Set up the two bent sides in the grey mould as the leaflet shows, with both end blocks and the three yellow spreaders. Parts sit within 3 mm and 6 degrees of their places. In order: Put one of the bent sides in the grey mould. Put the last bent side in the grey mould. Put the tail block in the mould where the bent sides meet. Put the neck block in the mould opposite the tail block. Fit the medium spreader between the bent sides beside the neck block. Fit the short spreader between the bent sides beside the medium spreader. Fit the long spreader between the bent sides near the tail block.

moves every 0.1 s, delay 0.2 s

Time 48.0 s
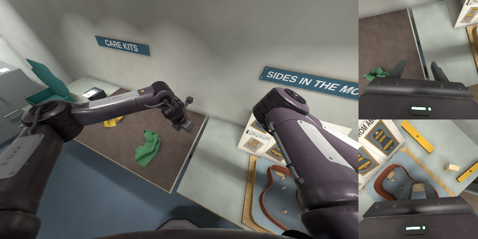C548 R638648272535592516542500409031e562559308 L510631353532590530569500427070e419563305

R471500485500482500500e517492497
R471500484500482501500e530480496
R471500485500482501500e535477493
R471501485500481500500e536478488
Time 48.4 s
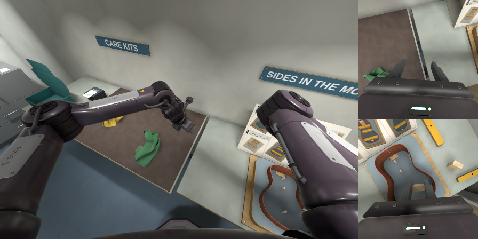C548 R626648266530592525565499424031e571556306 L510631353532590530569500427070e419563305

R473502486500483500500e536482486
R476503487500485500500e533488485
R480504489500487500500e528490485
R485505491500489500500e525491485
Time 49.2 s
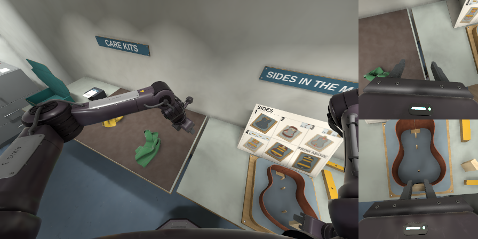C548 R609652259519592534588500453031e596546294 L510631354532590530569500427070e419563305

hold
R499499498500499500500
hold
hold
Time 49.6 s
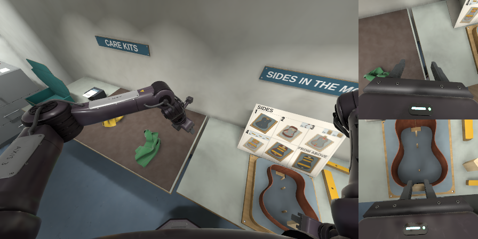C548 R609654259519592534589499454031e596546293 L510631354532590530569500427070e419563305

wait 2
R499499498
hold
R500500498
hold
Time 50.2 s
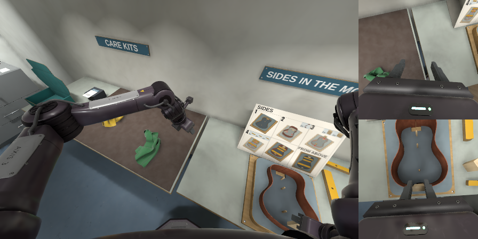C548 R609654259518592534589500454031e597546293 L510631354532590530569500427070e419563305

R499499498
hold
R500500498500501500500
R501503497e502496498
R501508497e509493492
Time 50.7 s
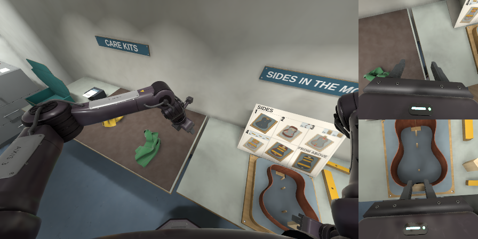C548 R609654258518592534589500454031e597546293 L510631354532590530569500427070e419563305

R501514497e512497490
R500518497
R498521497
R498521498
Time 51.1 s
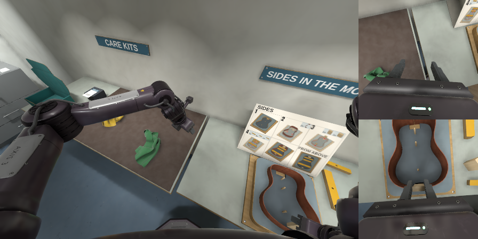C548 R610658258518592534588500453031e603546288 L510631354532590530569500427070e419563305

R498518497
R498513497
R498509498
R499506499
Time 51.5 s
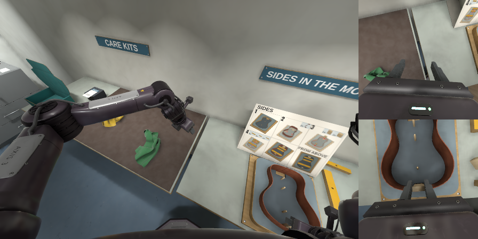C548 R609667257518592534588500453031e606551285 L510631354532590530569500427070e419563305

R499505499
R499504499
R499503498
R499502498
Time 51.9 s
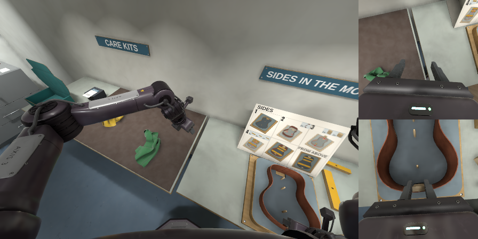C548 R609671257518592534588500453031e607553285 L510631354532590530569500427070e419563305

hold
hold
hold
R499499499500500501510
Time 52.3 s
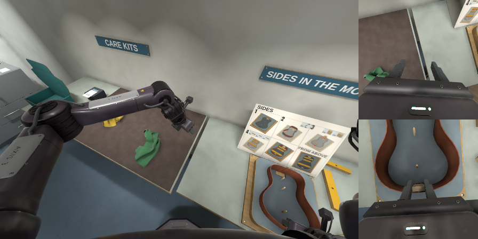C548 R609672257518592534588500453031e607553284 L510631354532590530569500427070e419563305

R499499499500500501508
hold
hold
hold
hold
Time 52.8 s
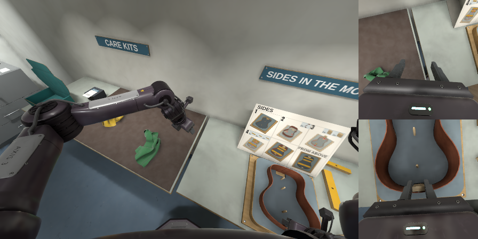C548 R609672257518592534588500453040e607553285 L510631354532590530569500427070e419563305

hold
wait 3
R499488499
R500477498500501499500
R506475497500505499500
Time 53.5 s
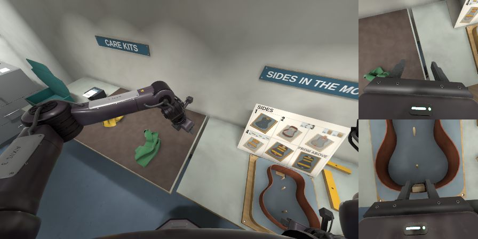C548 R609671257518592534588500453039e606552285 L510631354532590530569500427070e419563305

R515479495501510500529
R526485493501514500500
R533491491500517500500
R537494491500518500500
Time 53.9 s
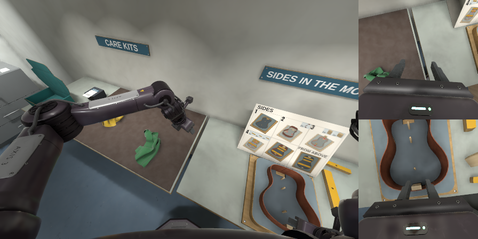C548 R614661256521592532583500444039e604546287 L510631354532590530569500427070e419563305

R537495490500519500500
R536496490500519499500
R535497490500519499500
R536498490500519500500
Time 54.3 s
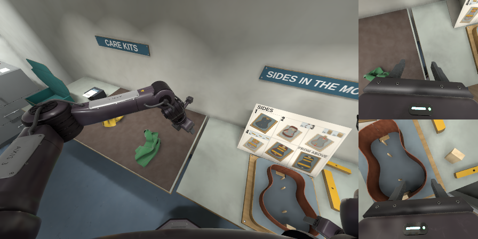C548 R630659252529592525564500424068e603542287 L510631354532590530569500427070e419563305

R536500490500518500500
R536501490500519499500
R535502490500519500500
R533503491500517500500
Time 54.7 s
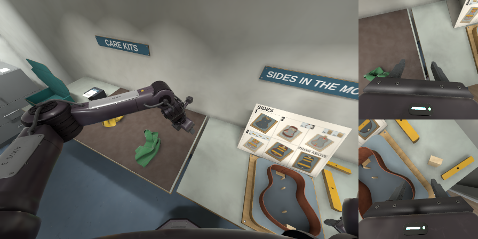C548 R646659248535592516541500409068e604541285 L509631354532590530569500427070e419563305

R530505491500516499500
R524507493500514499500
R518509494500511500500
R510510496500507500500
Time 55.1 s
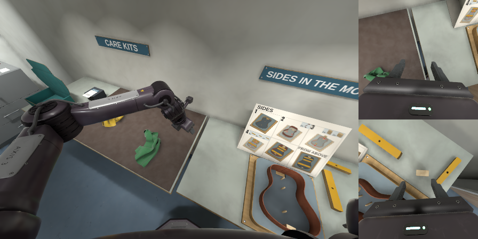C548 R660662244538592507516500401068e608542282 L509631354532590530569500427070e419563305

R504511497
R500507499500501500500
hold
hold
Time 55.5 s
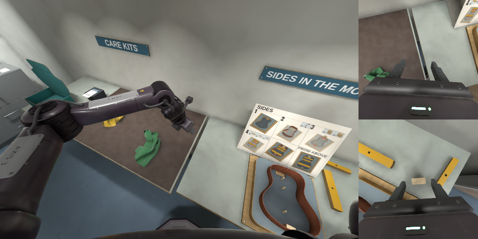C548 R665666242538592503507500400068e610544279 L509631354532590530569500427070e418563305

hold
hold
hold
R499499500
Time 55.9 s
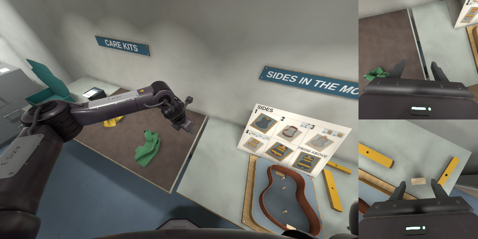C548 R665667242538592503507500400068e610544279 L509631354532590530569500427070e418563305

hold
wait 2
R499506498
R500514497
R501516498
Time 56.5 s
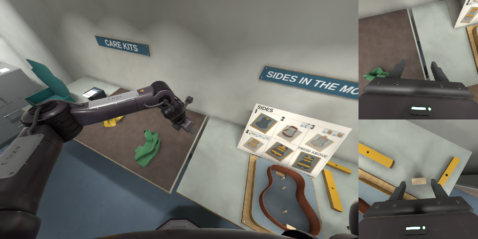C548 R665668243538592503507500400068e610545279 L509631354532590530569500427070e419563305

R500514498
R499510499
R498507499
hold
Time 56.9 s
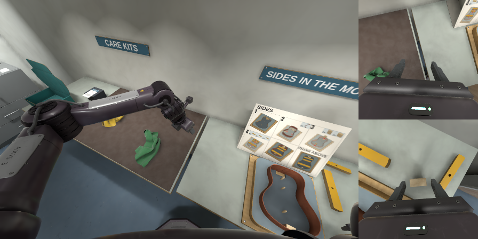C548 R665674242538592503507500400068e613548276 L509631354532590530569500427070e418563305

R499500499
hold
R499499499500500500460
R499499499500500500460
R499499499500500499460
hold
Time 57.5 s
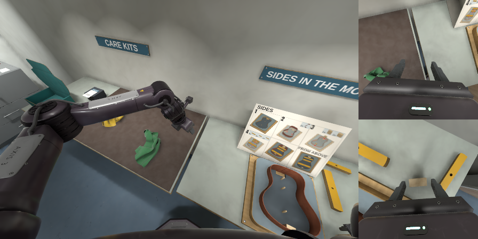C548 R665675242538592503507500400068e613549276 L509631354532590530569500427070e418563305

R499499499500500500460
R499499499500500500460
R500499499500500500490
R499499499500500500490
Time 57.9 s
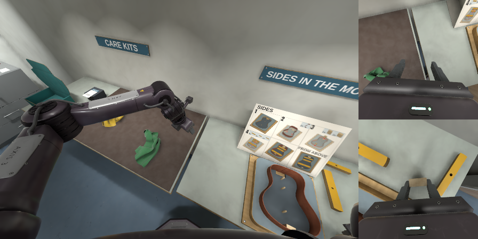C548 R665675242539592503507500400043e613549276 L509631354532590530569500427070e418563305

R499499499500500500490
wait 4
R499487499
R499474499
R499464500
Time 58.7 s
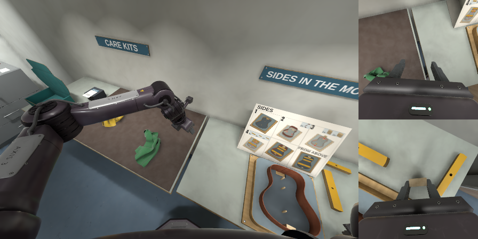C548 R665674242539592502507500400043e612548277 L509631354532590530569500427070e418563305

R499461500
R497465504500497500500
R495472509500494500500
R490480521500489500500
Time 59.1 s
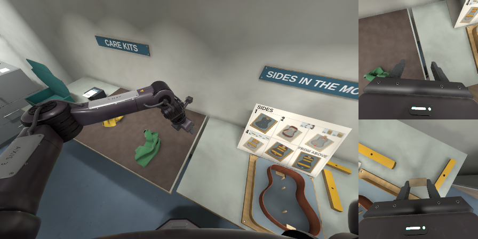C548 R664658243539592503508500400043e606540283 L509631354532590530569500427070e419563305

R485486532500485500500
R482489538500483500500
R481491540501483500500e480488512
R481493540501483500500
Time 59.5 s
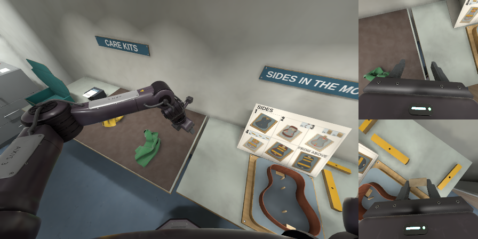C548 R659651256537592511529499404043e598535289 L509631354532590530569500427070e418563305

R481495539500482500500
R481496539500482500500
R481497539500483501500
R481497539500483500500
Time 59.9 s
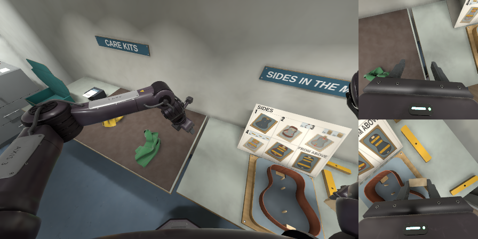C548 R652649274533592520553500415043e589532295 L509631353532590530569500427070e419563305

R480498539501482500500
R480499539501482500500
R481500538500483500500
R482501535500485500500
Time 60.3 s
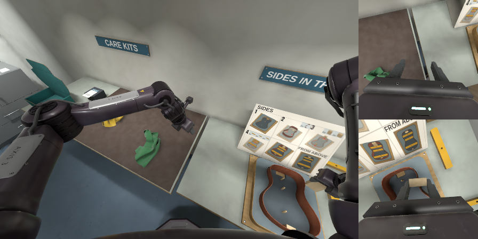C548 R644649292526592529574500433043e581531298 L510631353532590530569500427070e419563305

R485502530500486500500
R487504525501488500500e495503503
R490506518501491500500
R494509509
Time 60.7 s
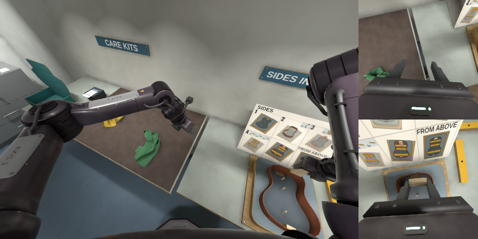C548 R638651306519592533587500450043e576532301 L510631353532590530569500427070e419563304

R498509502500499500500
R499505499
hold
hold
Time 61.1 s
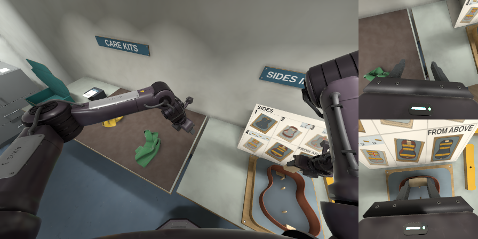C548 R637655309518592534588500453043e576535301 L510632353532590530569500427070e419563304

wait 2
R499502499
R499505499501499499500
R500511498
R500516499
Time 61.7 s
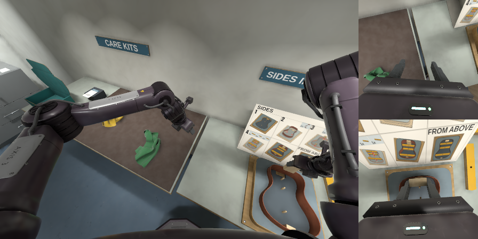C548 R637655309518592534588500453043e577536302 L510632353532590530569500427070e419563305

R499520499
R500521500
R500519500
R499516500
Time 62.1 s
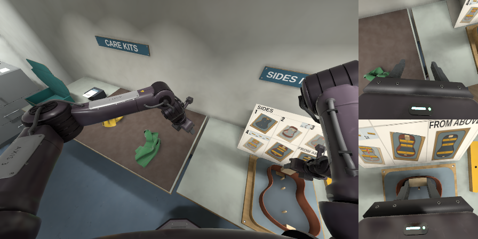C548 R637663309518592535589500454043e579543302 L510632353532590530569500427070e419563305

R499511500
R499508499500500500500e498512502
R499505499e495512503
R499504499e494511503
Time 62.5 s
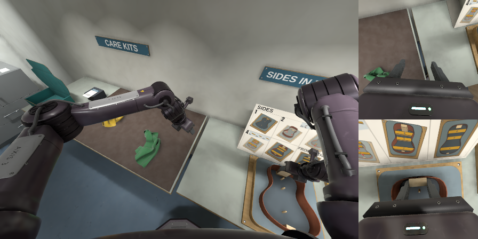C548 R637670310518592535589500454043e580548302 L510632353532590530569500427070e419563304

R499503499e493511503
R499503499e494511503
hold
hold
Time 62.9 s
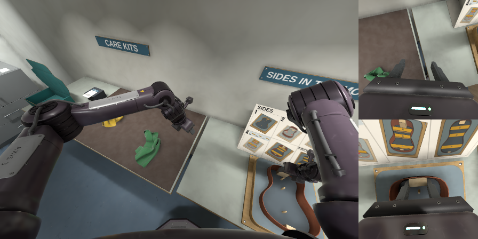C548 R637672310518592535589500454043e577552304 L509631353532590530569500427070e419563305

hold
R499499498500500500510
R499499498500500500508
hold
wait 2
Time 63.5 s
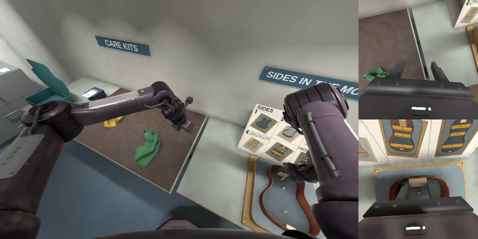C548 R637673310518592535589500454043e577553304 L510631353532590530569500427070e419563305

hold
hold
hold
R499488499
R500477499500501500500
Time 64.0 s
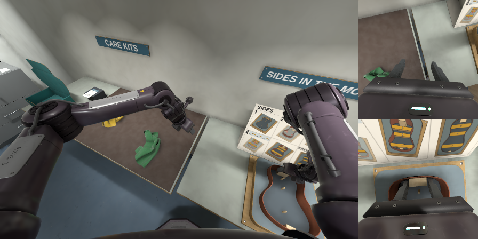C548 R637673309518592535589500454051e577553304 L510631353532590530569500427070e419563305

R501474494500504500500
R503477487499507500497
R507483478499512501500
R510489470499517501500
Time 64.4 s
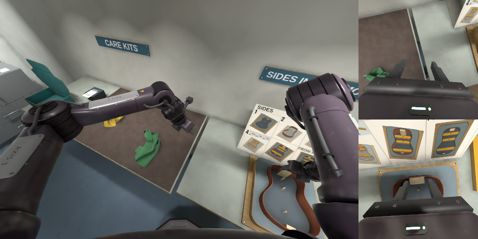C548 R638663307520592533586500449051e575546304 L510631353532590530569500427070e419563304

R511493466499518501500
R512494465498518501500
R511495465498518501500
R510496466499518501500e512493494
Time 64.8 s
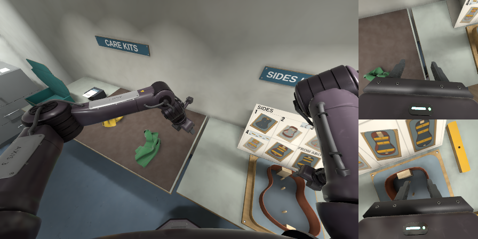C548 R643660293526593525570500428048e578542302 L510631353532590530569500427070e419563305

R510496465499518501500
R511497465499518501500
R511498465499518501500
R510499465499518502500
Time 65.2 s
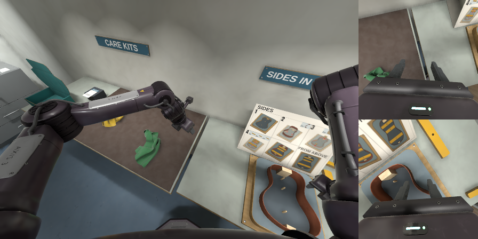C548 R647658278530594516547500412048e584540299 L510631353532590530569500427070e419563305

R510499465499518502500
R510499466500518501500
R510499466500518501500
R510499465500518502500
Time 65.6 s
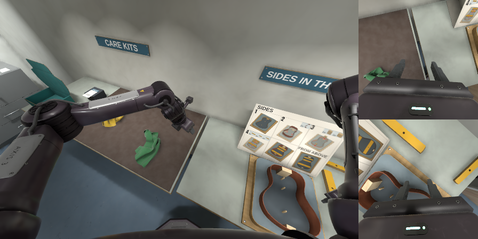C548 R651658263531595507521500402048e591540296 L510631353532590530569500427070e419563305

R510500465500518502500
R509501465499518501500
R509501466499518501500
R509501467500518502500
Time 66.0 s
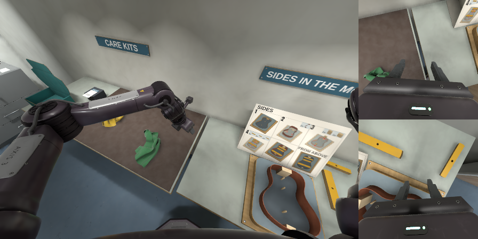C548 R656659248529596498494500400048e599541290 L509631354532590530569500427070e419563305

R509502466501518502500
R509503466501518501500
R508505468500517501500
R507506471500516501500
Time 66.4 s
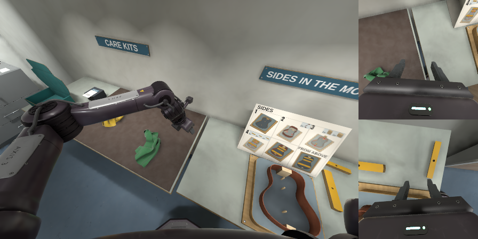C548 R660660234525596491466500406048e607543282 L509631354532590530569500427070e418563305

R506507476501513501500
R504508481501510501500
R502510489500506500500
R501510496500503500500
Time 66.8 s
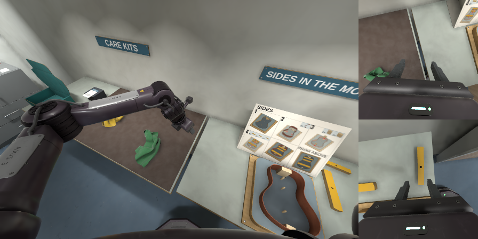C548 R662664223521597487448500415048e614545274 L509631354532590530569500427070e418563305

R499506499
hold
R499499499
hold
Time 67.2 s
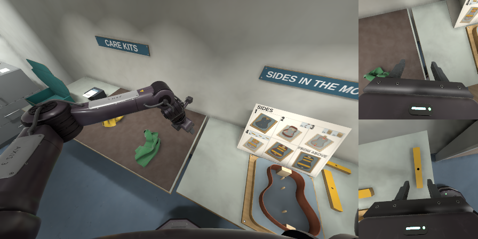C548 R663667222520597487445500416048e615547273 L509631354532590530569500427070e418563305

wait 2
R500509497
R500519496
R500525497
R500526499
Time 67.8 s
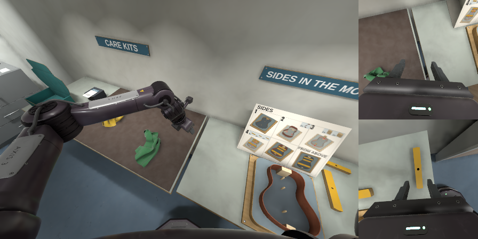C548 R663670222520597487446500416048e617549270 L509631354532590530569500427070e419563305

R499523499
R499518499
R498513500
R499509500
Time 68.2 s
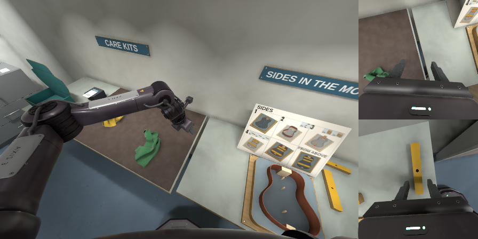C548 R663681222520597487446500416048e620554264 L509631354532590530569500427070e418563305

R499504499
R499501499
hold
R499499499500500499460
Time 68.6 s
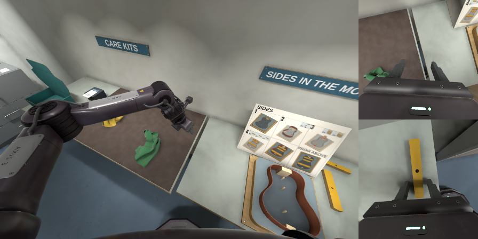C548 R663685222520597487446500416048e621555263 L509631354532590530569500427070e418563305

R499498499500500499460
R499499499500500500460
hold
hold
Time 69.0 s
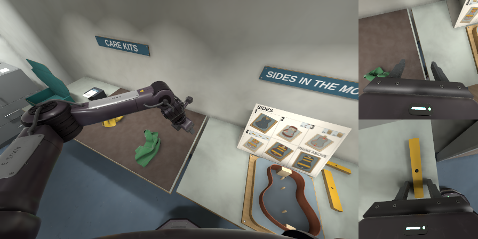C548 R663685222521597487446500416048e621555263 L509631354532590530569500427070e418563305

R499499499500500500468
hold
hold
hold
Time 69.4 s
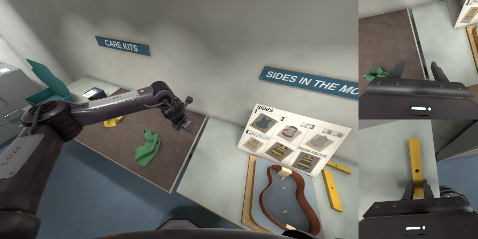C548 R663685222520597487446500416023e621555263 L509631354532590530569500427070e418563305

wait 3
R499487499
R499474499
R499465500
R498461500
R497465504
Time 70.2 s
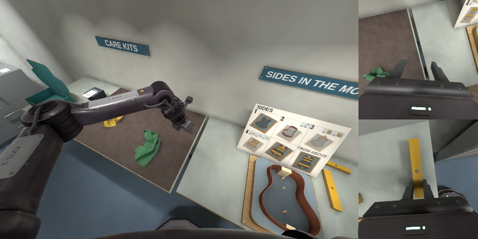C548 R663676222520597486446500416023e618550268 L509631354532590530569500427070e418563305

R494472511500499500500
R488480524
R482486536500499500500
R479490543500499500500
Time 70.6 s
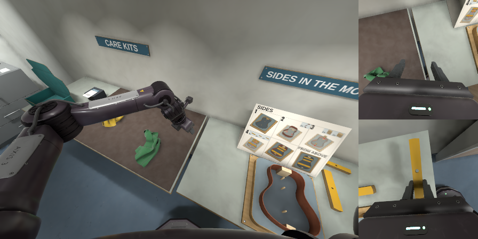C548 R660663228521597487446500416023e611543278 L509631354532590530569500427070e418563305

R478492544500499500500
R477494545500498500500
R478495544 L499499498
R478496544501499500500
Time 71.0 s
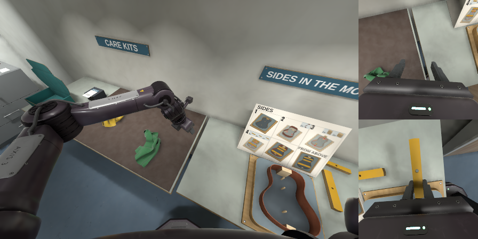C548 R652660247521597487448500414023e599536288 L509631354532590530569500427070e419563305

R478496544501499500500
R477497545500498500500
R478497545
R478498545500499500500
